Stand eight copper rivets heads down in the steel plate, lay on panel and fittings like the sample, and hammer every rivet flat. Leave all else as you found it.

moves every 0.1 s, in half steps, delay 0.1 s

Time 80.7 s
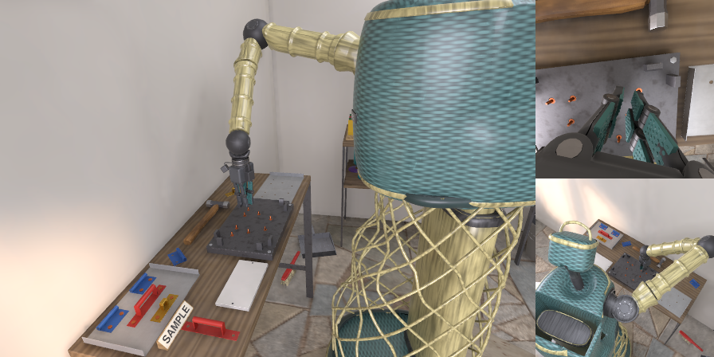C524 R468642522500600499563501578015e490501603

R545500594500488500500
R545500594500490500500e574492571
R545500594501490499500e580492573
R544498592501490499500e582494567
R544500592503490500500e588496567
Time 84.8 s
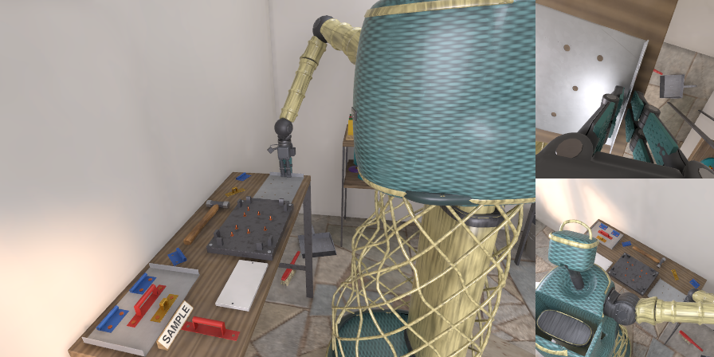C524 R511659615500600500531500595015e567501652

hold
hold
hold
R500486497506500500500
R498460493515500495500
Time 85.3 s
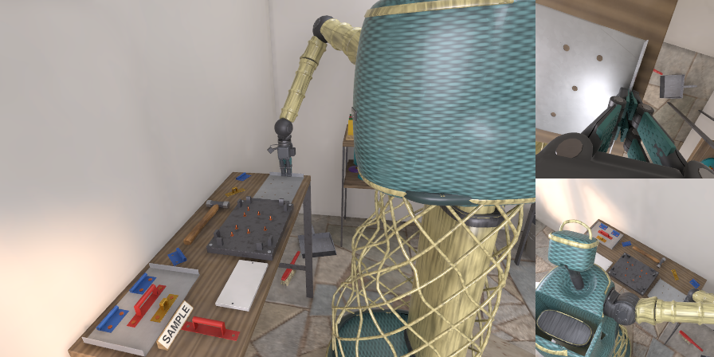C524 R511659615500600500531500595001e567501652

R495436490525500493500
R492418485532500491500e454438473
R493410478535500488500e443438465
R493410472538500488500e428436458
R491414468538500488500e415438449
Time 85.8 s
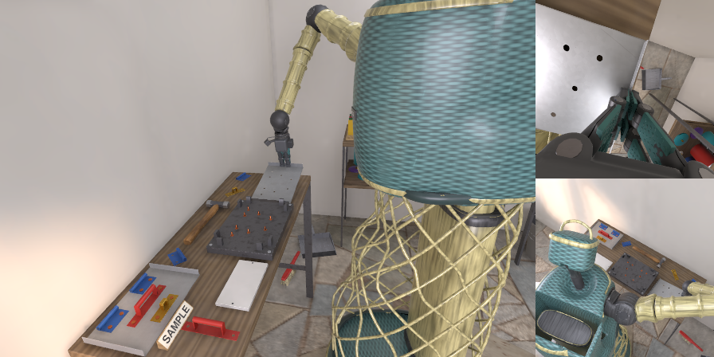C524 R510643612507597522530477592001e557488646

R486416464536498486500e404440439
R485418460536500486500e396444427
R485424457536500489500e391448417
R484426451536500489500e388454406
R483430447536500486500e388462401
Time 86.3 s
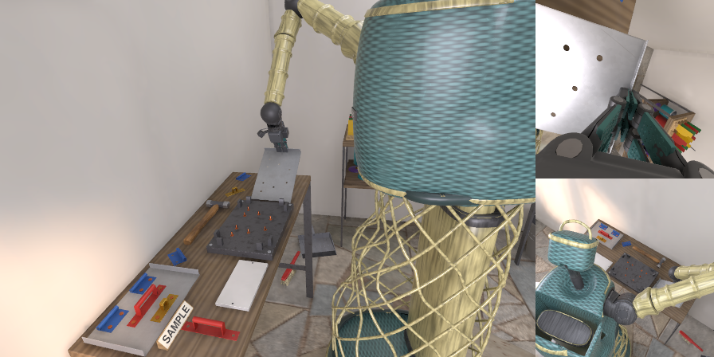C524 R507621603517583553526444579001e532473629

R479436442536500486500e387472389
R479442439536500489500e392480383
R479448436535500488500e399488382
R478448435535500488500e406494374
R481440443531500490500e437484396
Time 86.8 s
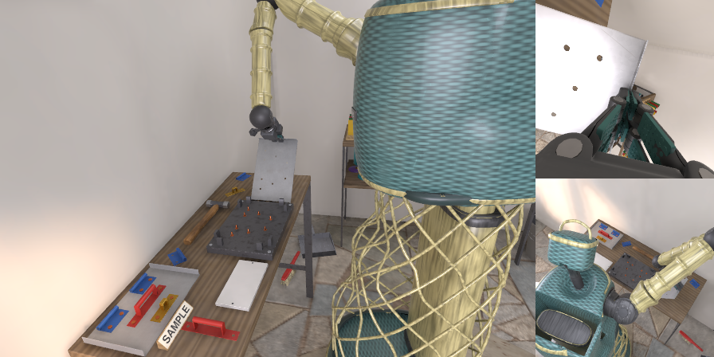C524 R502604587525559577518419556001e503466600

R486420458522500493500e483460434
R491410468510500498500e522440466
R492412466e535434478
R485432447500500500500e518452468
R474464421e485482447
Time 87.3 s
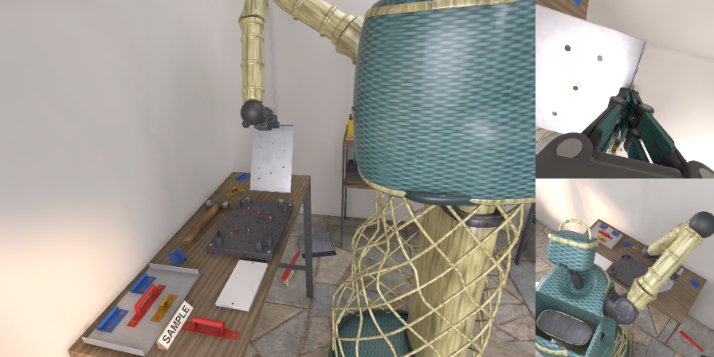C524 R498584576528544585513410542001e499454583

R466488406e463504433
R467498404500498500500e459510429
R472500405e460512427
R473502404e463514427
R469502403e467514428
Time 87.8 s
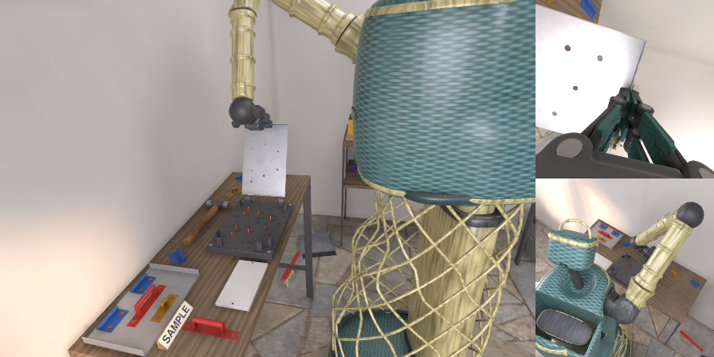C524 R491579552527543586512410542001e492453565

R466502403e470514428
R467500404499498501500e472516429
R472500405e474516429
R472502405e477518429
R469502403e479520428
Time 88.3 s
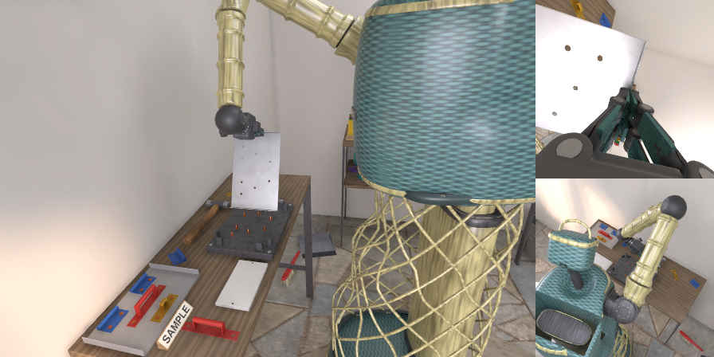C524 R483579526526544586512410542001e484457546

R469500406e491504407
R472502408e500494391
R475500414499498501500e500500409
R478500425e495512439
R481502443e493516457
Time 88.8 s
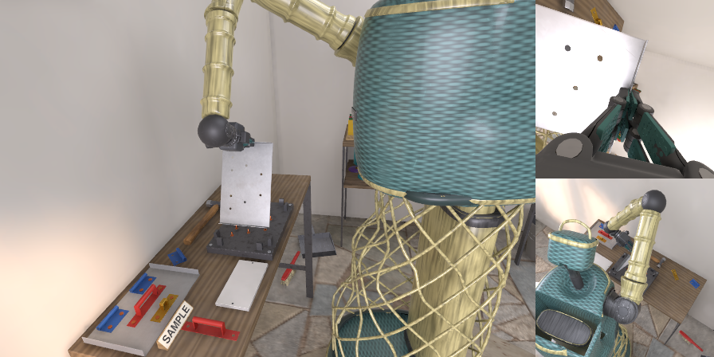C524 R475580501526544586512410542001e481459522

R483504456e494516468
R490500469
R498498485
hold
hold
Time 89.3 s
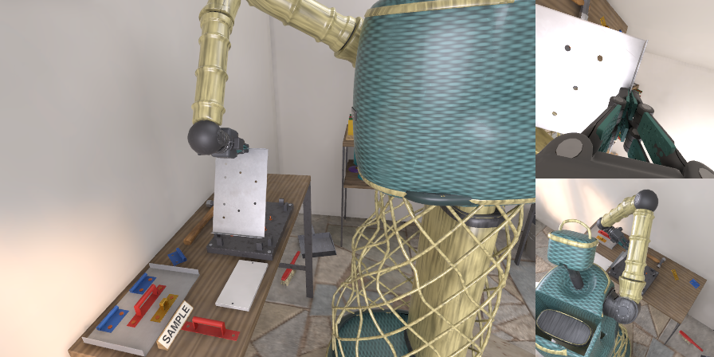C524 R472580491525544586512410542001e480462514

hold
hold
R498516490497500500500
R499534492493500502500
R509554524485500505500e482514532
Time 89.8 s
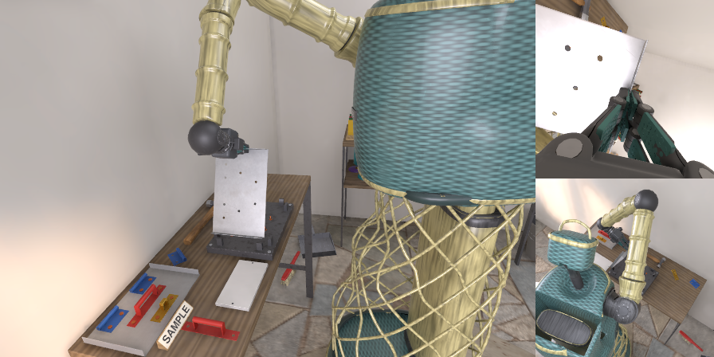C524 R472582490525545586512411543001e480463514

R518564561474500509500e485504583
R523560579465500509500e496496614
R526554576462500509500e506494623
R523550568461500511500e513494624
R521554561464500511500e515502622
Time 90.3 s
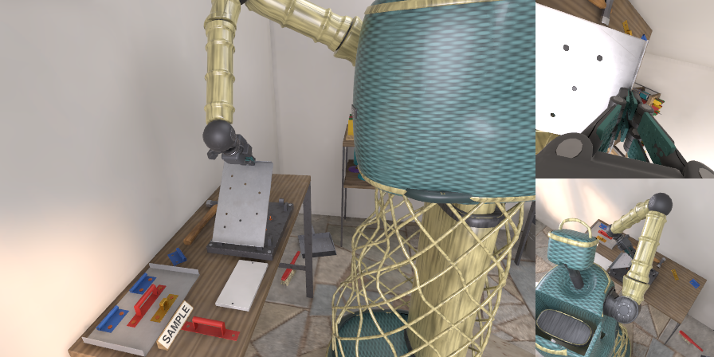C524 R476597504521566572518425563001e477464534

R519558560464500511500e517512619
R519564560462500509500e520520622
R518568556462500509500e522530621
R517572550464500511500e523540619
R514574544464500511500e527548615
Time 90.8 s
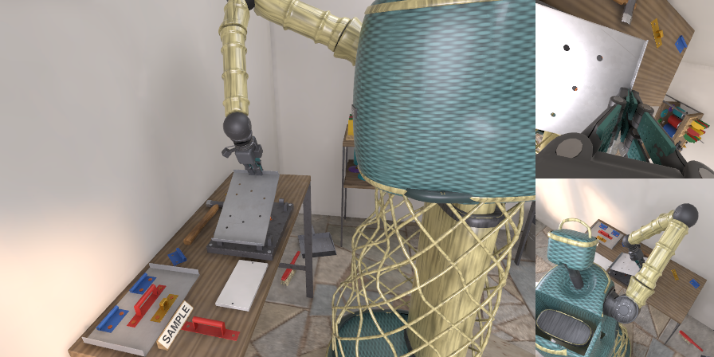C524 R481614520514588545525453585001e482468566

R512576540464500511500e531556613
R512574535465500509500e534562607
R510572531468500509500e533566596
R509570524471500509500e532568587
R505564518475500507500e532564579
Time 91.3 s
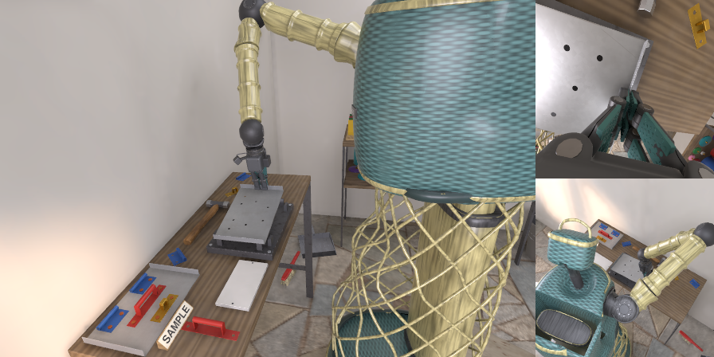C524 R484635530505599515527485595001e490483595

R505544515482500505500
R504524514489500504500
R501514508494500500500
R500512506
R500512503
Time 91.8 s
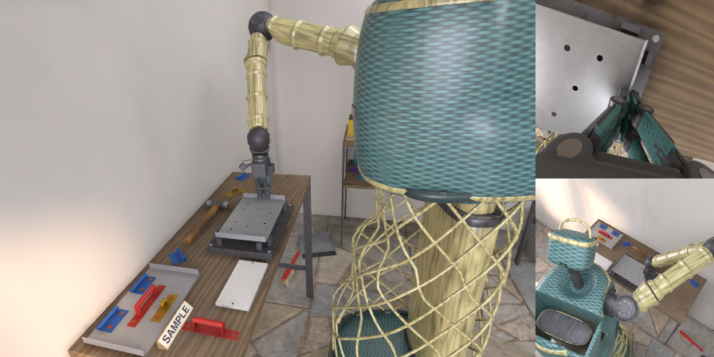C524 R485645534500600499528501596001e496494609

R502512504
R500510503
R501510501
R503510500
R501512501499500501500
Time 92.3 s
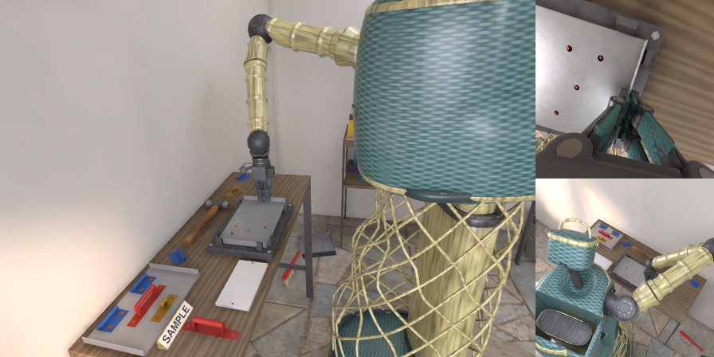C524 R485649535501600500528499596001e495497609

R501510501
R500510500497498500500
R500510500499500499500
R501508499
R501504499
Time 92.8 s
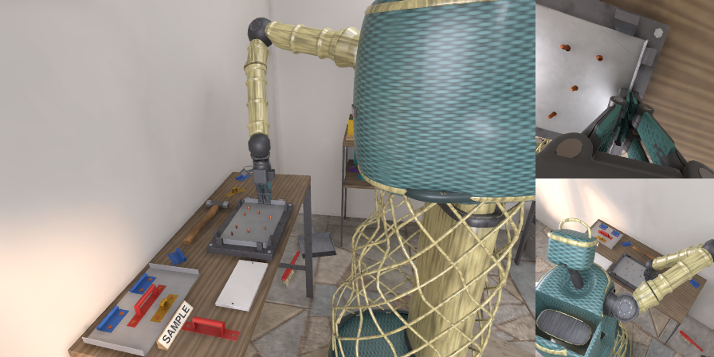C524 R485652535500600499528501596001e494500609

R501502499
hold
hold
R500498500
hold
R500500500500500500500
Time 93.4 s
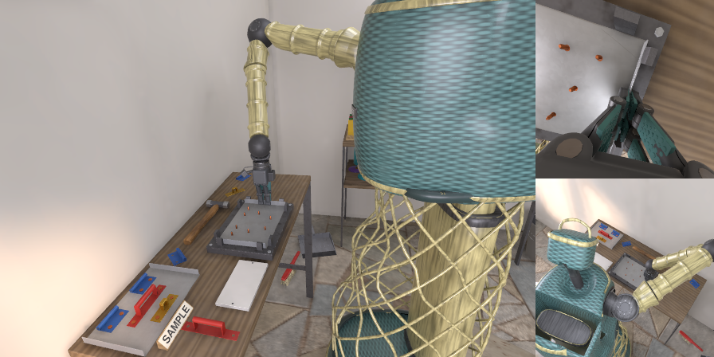C524 R485653535500600499528501596001e494500609

hold
R500498500
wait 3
R501500499500500500524
hold
R501502499
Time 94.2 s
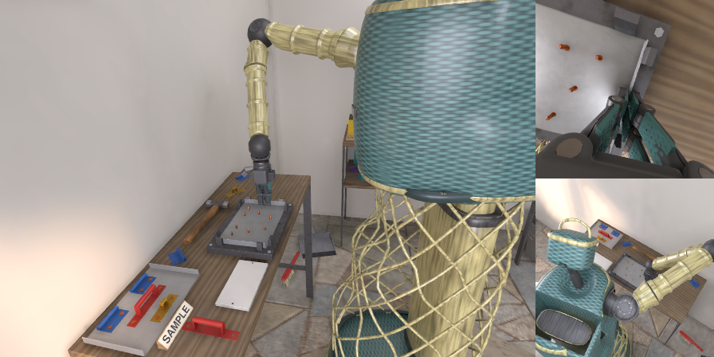C524 R485653535500600499528501596014e494500609

hold
hold
hold
R500494500
R499470501
R496448510
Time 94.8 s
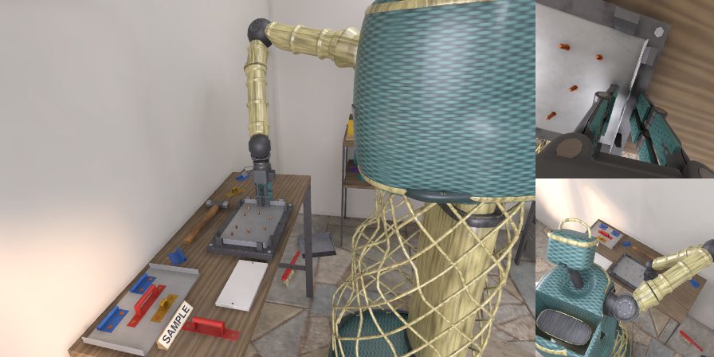C524 R485652535500600499528501596030e494500609

R488438535501502499500
R481442563501506499500
R471462587500508500500e567458548
R468484597500510500500e566478553
R467496601500510500500e558490546
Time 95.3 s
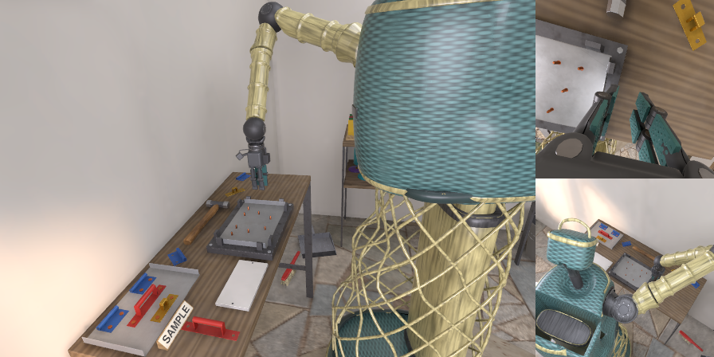C524 R480639550500600499532501595030e506486617

R467498601503508500500e552494541
R468498600503508500500e549498538
R468500600503508500500e548502537
R468500600501510501500e547506534
R467500601500510500500e547510534
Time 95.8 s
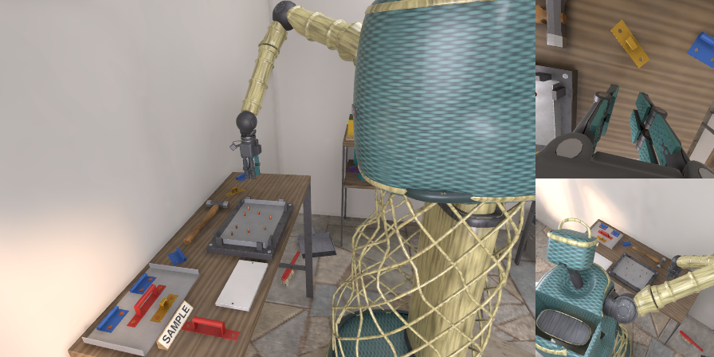C524 R471639578500600500540500592030e521485629

R468500600501508499500e542514531
R466500598503508500500e540516530
R466498598501510501500e536520526
R468502597501510501500e530522524
R470514588501508501500e517528517
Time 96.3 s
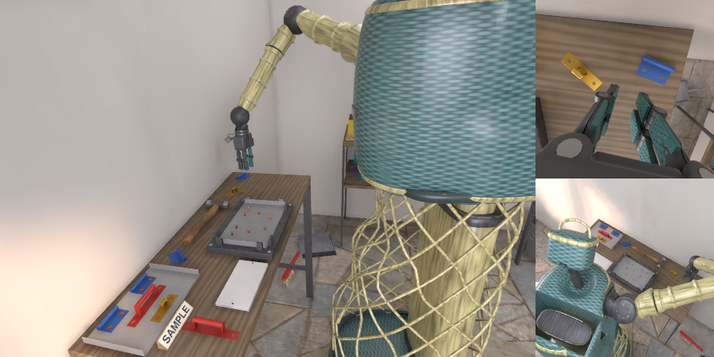C524 R462639605500600499548501588030e533490638

R476530575503506500500e502530510
R483544552503504500500e487534502
R489550533
R494546519501502501500
R498534509
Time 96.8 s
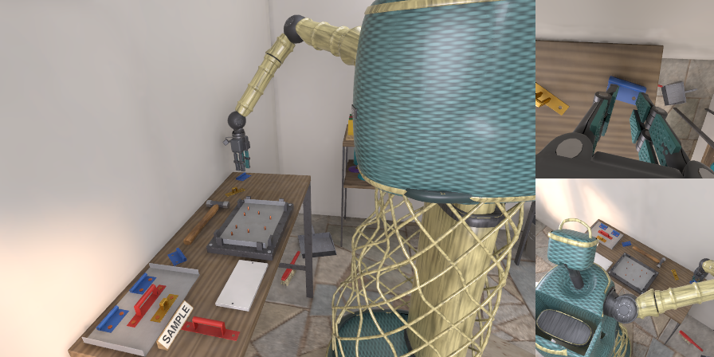C524 R457649621501600500552500586030e533499640

R500518503
hold
R500498497
R500498497
hold
R500500497500500500540
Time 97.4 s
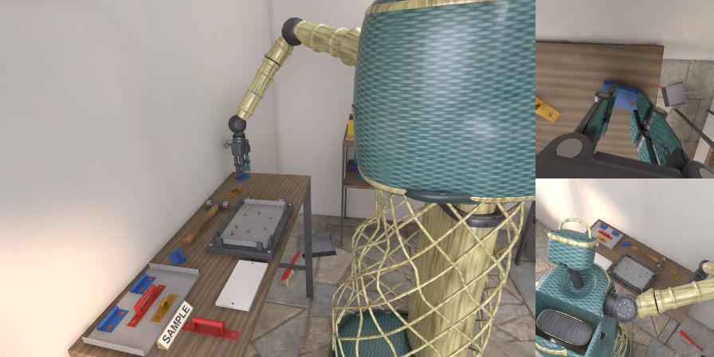C524 R457652622500600500552500585030e530501639

R501498499500500500540
R501498499500500500540
R501498499500500500530
hold
hold
hold
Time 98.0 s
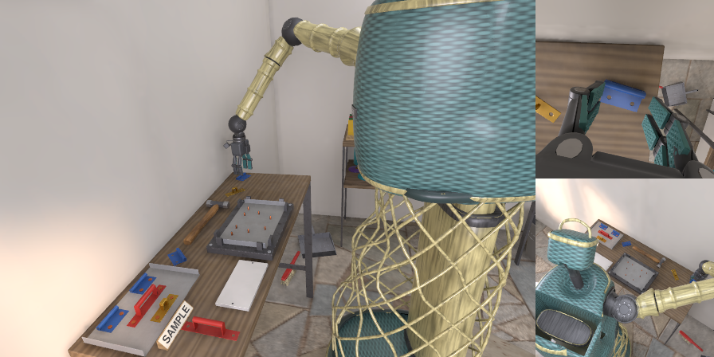C524 R457652621500600500552500585070e530501639

hold
hold
hold
hold
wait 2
R498510496
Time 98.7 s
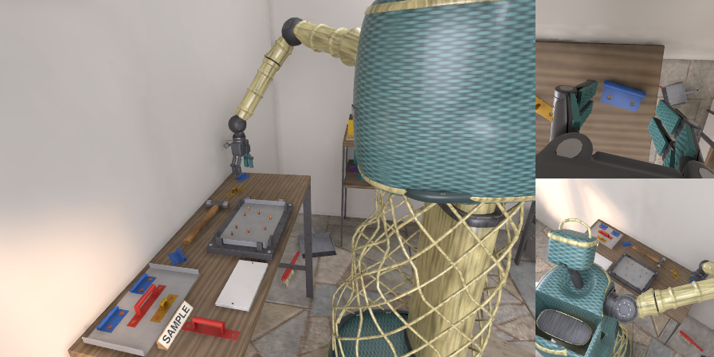C524 R457652622500600500552500585088e530501639

R498526490
R498534490e480522493
R500532494
R501520499
R503508500
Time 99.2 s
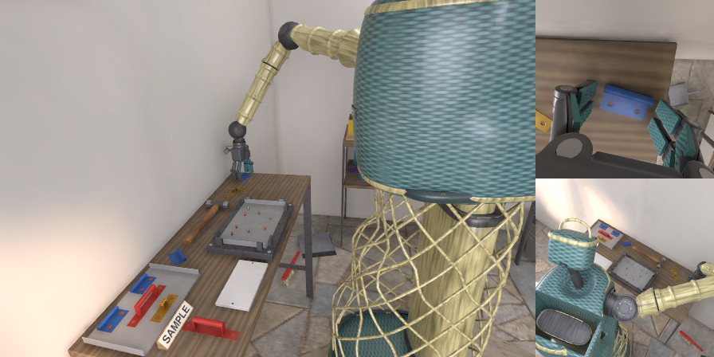C524 R457660620500600500552500585088e526505638

hold
hold
R500494500
R500476500
R500456497
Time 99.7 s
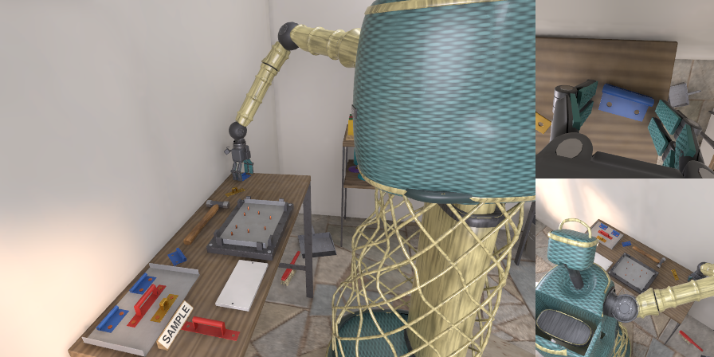C524 R457659620500600500552500585088e526505637

R499444499500502500500e526472510
R499450499e528478511
R500484500500502500500
R499516501
R499520501
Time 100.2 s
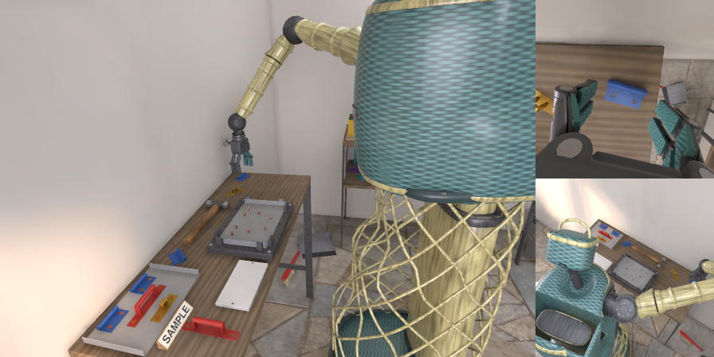C524 R457650620500600500553500585088e531500639

hold
hold
hold
hold
hold
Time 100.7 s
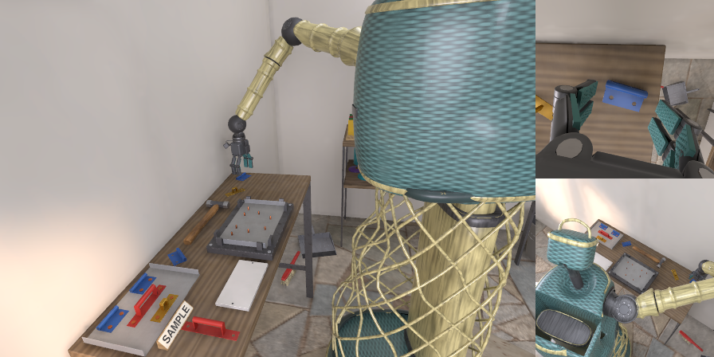C524 R457652621500600500553500585088e530501639

R499516499
R500532497
R501536499
R500528500
R501514499e497510500
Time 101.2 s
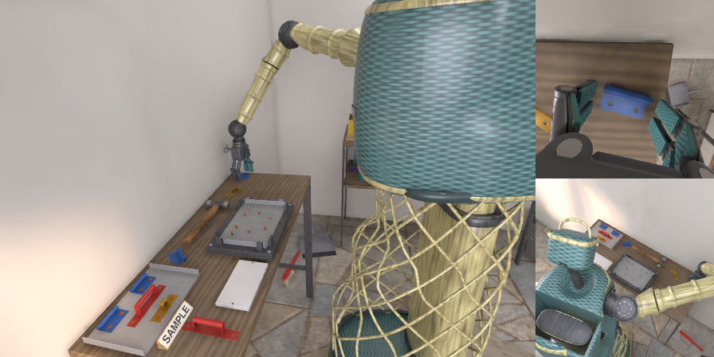C524 R456659621500600500553500585088e527504638

Re503506503
hold
hold
R500500500500502500460
R500500500500500500460
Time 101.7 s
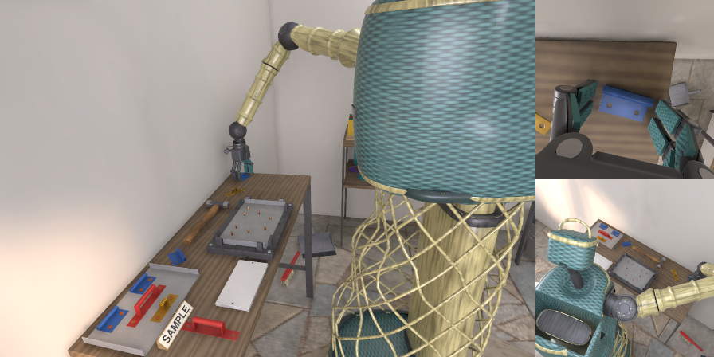C524 R456660620500600500553500584088e526505638

R501498499500500500460
R501498499500500500460
R501494499500500500490
R500470497500500500490
R499444492500500500490
